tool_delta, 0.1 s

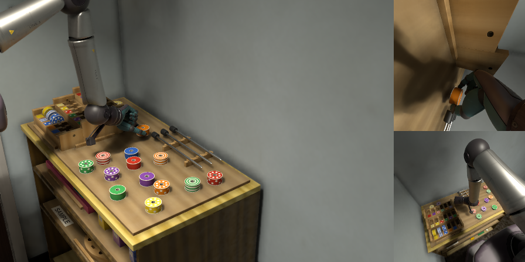R -196 743 1435, 77 58 27, -37 6 93, 27, tips 15 17 124, 15 73 126, 7 44 70, -10 40 63, -21 39 56. Base. Camera 784, 0 46 89, 100 0 0

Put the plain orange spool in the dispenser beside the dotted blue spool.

R464498472500509512485t500507499i501494498m500500498r500500498l500501498 B500500500
